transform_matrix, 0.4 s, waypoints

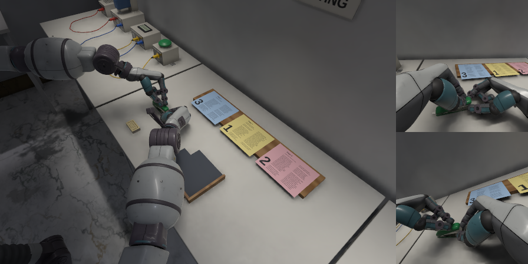R 682 186 803, 2 85 -53, 100 -4 -3, 0, tips 21 45 152, 24 74 154, 9 55 78. L 685 224 840, 3 -58 -81, -100 -5 0, 0, tips 20 -50 153, 26 -65 155, 9 -54 86. Base. Camera 366 -424 1453, 41 53 -75, 79 -61 0
right matrix: 0.047 0.999 0.022 0.682 0.528 -0.044 0.848 0.186 0.848 -0.028 -0.530 0.803; gripper: 0.000; thumb: 0.021 0.045 0.152; index: 0.024 0.074 0.154; middle: 0.009 0.055 0.078
left matrix: 0.043 -0.999 0.028 0.685 -0.813 -0.051 -0.580 0.224 0.580 0.002 -0.814 0.840; gripper: 0.000; thumb: 0.020 -0.050 0.153; index: 0.026 -0.065 0.155; middle: 0.009 -0.054 0.086
base: 0.000 0.000 0.000

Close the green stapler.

right matrix: 0.036 0.999 0.011 0.683 0.530 -0.028 0.848 0.186 0.847 -0.025 -0.530 0.804; thumb: 0.023 0.052 0.150; index: 0.025 0.067 0.152; middle: 0.009 0.056 0.078
left matrix: 0.042 -0.999 0.029 0.684 -0.810 -0.051 -0.584 0.224 0.585 0.001 -0.811 0.839; gripper: 0.001; thumb: 0.021 -0.053 0.151; index: 0.026 -0.063 0.154; middle: 0.009 -0.054 0.085
